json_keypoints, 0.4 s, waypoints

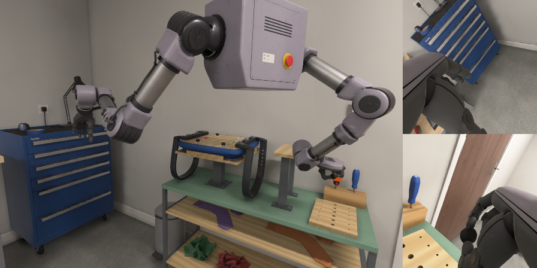R -84 -466 915, -5 -45 -89, -66 -66 37, 10, tips 15 27 109, 22 61 110, 5 44 69, -12 41 61, -27 38 56. L 592 424 1066, 0 0 -100, -100 0 0, 96, tips 15 12 123, 26 -105 124, 5 -106 125, -16 -106 122, -40 -102 103. Base. Camera -519 555 1263, 81 -55 -17, -56 -83 2
{"right": {"points": [-78.2, -412.7, 1022.2, -74.2, -456.4, 909.4, -94.2, -476.3, 920.5], "thumb": [15.3, 27.1, 108.7], "index": [22.1, 61.1, 109.8], "middle": [5.0, 43.8, 68.7], "ring": [-11.5, 41.2, 60.8], "little": [-27.3, 38.4, 55.6]}, "left": {"points": [592.0, 423.9, 1185.6, 534.1, 423.8, 1065.6, 650.1, 424.0, 1065.7], "thumb": [15.0, 12.0, 123.1], "index": [25.9, -105.4, 124.4], "middle": [5.0, -106.2, 125.3], "ring": [-16.1, -106.4, 121.7], "little": [-39.7, -102.0, 103.2]}, "base": [0.0, 0.0, 0.000]}

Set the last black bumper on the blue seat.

{"right": {"points": [15.3, -416.1, 1132.2, 25.0, -470.4, 1025.2, 12.4, -484.0, 1032.8], "thumb": [16.3, 29.9, 107.3], "index": [22.2, 58.3, 108.8], "middle": [5.0, 43.7, 68.6], "ring": [-11.4, 41.2, 61.3], "little": [-27.0, 38.4, 55.5]}, "left": {"points": [592.2, 424.1, 1185.8, 534.3, 424.0, 1065.8, 650.3, 424.1, 1065.9], "thumb": [15.0, 11.9, 123.1]}}
